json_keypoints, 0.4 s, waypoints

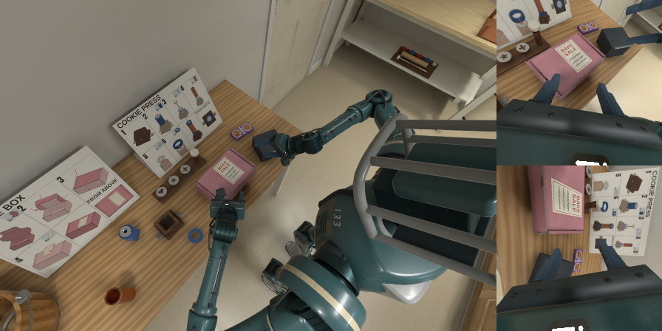R 454 -102 187, 70 35 -62, 56 28 78, 70. L 413 121 185, 49 -58 -65, -75 -66 1, 69. Base. Camera 191 314 1002, 28 -35 -89, -72 -69 5
{"right": {"points": [369.9, -144.9, 261.5, 428.9, -114.8, 151.8, 478.8, -90.1, 222.1]}, "left": {"points": [353.3, 190.5, 262.5, 378.8, 91.5, 185.3, 446.3, 150.2, 184.3]}, "base": [0.0, 0.0, 0.000]}

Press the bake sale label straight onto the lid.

{"right": {"points": [367.0, -149.4, 265.6, 426.1, -119.9, 155.9, 476.3, -95.4, 226.1]}, "left": {"points": [348.1, 197.2, 266.9, 373.7, 98.0, 189.8, 441.6, 157.7, 188.6]}, "base": [0.2, -0.3, 0.000]}
